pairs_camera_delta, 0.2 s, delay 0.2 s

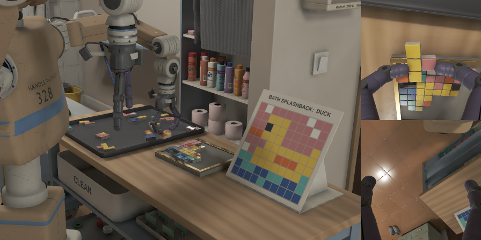R -119 -17 1090, -1 95 31, 6 -31 95, 126, tips 0 -74 146, 0 74 147. L -51 44 1816, -2 95 31, 69 -21 69, 32, tips 0 26 130, 0 -23 131. Base. Camera 688, 1 -95 -32

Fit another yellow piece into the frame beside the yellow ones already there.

R: position x=+0 y=+0 z=+0 rotation rx=+0.1 ry=+0.0 rz=+0.1 index index_x=+0 index_y=+0 index_z=+0 | L: position x=+98 y=+19 z=-49 rotation rx=+0.0 ry=+4.7 rz=+1.2 grip=-15 thumb thumb_x=+0 thumb_y=-6 thumb_z=-2 index index_x=+0 index_y=+9 index_z=-3 | base forward=+0 left=+0 turn_left=+0.0
